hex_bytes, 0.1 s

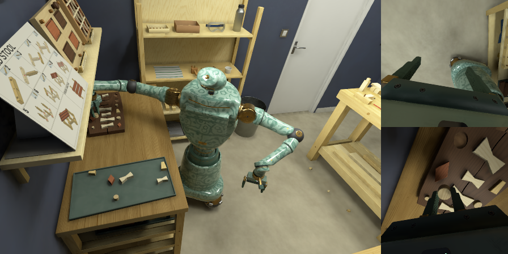R -558 914 1165, 1 100 -1, 46 0 89, 30. L 487 1167 822, 0 100 0, -97 0 26, 110. Base. Camera 1869, 5 64 76, 100 -8 0

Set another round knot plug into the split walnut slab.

8F589B800800800800D0F800800800800800800000800800800
